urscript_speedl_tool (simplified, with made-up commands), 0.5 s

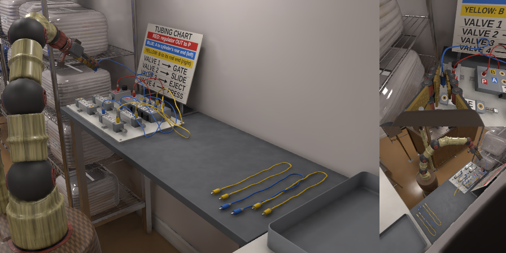R -436 442 1780, 49 61 62, 79 0 -61, 11. Camera 635, 0 39 92, 100 0 0

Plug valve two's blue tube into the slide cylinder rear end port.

speedl(in_tool([-0.135, -0.002, 0.098, -0.10, 0.15, 0.06]), a=5)
rq_move(243)
